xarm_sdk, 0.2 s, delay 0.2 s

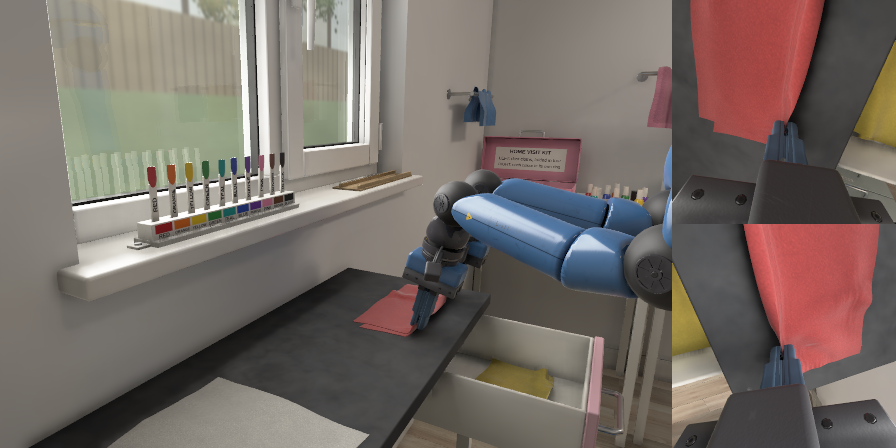R 518 -166 805, 23 0 -97, 97 0 23, 2. L 518 16 805, 24 0 -97, -97 1 -24, 2. Base. Camera 260 771 1163, 48 -84 -23, -87 -50 0
right.set_servo_cartesian([517.6, -165.8, 804.9, 166.7, -0.2, 89.9])
right.set_gripper_position(20)
left.set_servo_cartesian([518.4, 15.9, 804.8, -166.2, -0.1, -90.6])
left.set_gripper_position(19)
base.move(0.0, 0.0, 0.0)

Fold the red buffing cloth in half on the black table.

right.set_servo_cartesian([517.6, -165.7, 804.6, 166.5, 0.2, 89.9])
right.set_gripper_position(318)
left.set_servo_cartesian([518.5, 16.0, 804.5, -166.2, -0.1, -90.6])
left.set_gripper_position(317)
